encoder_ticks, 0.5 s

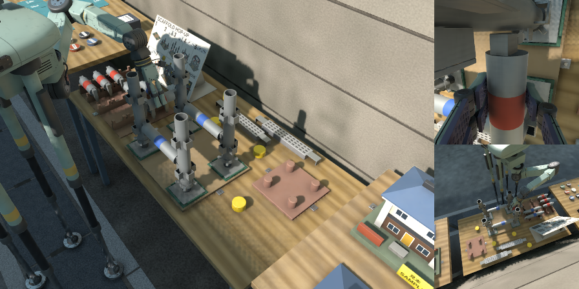R joints -42 109 80 135 64 60 -74, 486 -255 890, -10 -38 -92, 29 87 -40, 41. Torso joints 604. Base. Camera -365 -1079 1770, 61 39 -69, 54 -84 0
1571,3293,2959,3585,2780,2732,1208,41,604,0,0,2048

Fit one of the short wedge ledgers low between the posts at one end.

1592,3287,3015,3598,2833,2691,1187,32,604,0,0,2048
